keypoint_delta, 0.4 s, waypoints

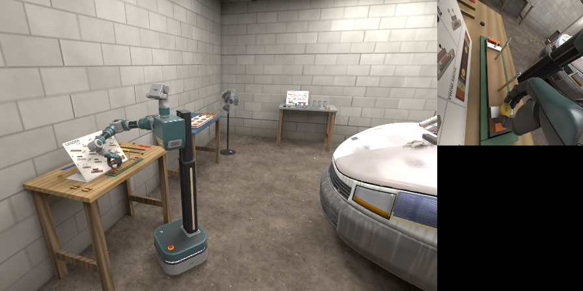R -763 719 1582, 1 100 0, 78 -1 62, 21, tips 15 28 125, 24 66 126, 7 63 125, -10 40 66, -21 39 60. Base. Camera 768, 0 33 94, 100 0 0

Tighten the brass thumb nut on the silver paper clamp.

R500500500510500518490500482t501515496i499491498m499493497r500500497l501500497 B501500500
